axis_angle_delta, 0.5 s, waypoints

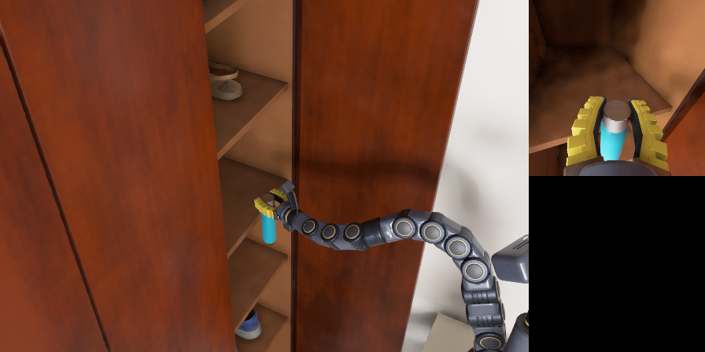R 590 -49 428, 92 -37 -15, -38 -93 0, 27. Camera 36 878 1442, 39 -65 -66, -87 -50 -2

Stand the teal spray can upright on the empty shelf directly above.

position: 6.8 -1.7 5.2; rotation: -0.06 0.21 -0.98 1.1; gripper: 0.0
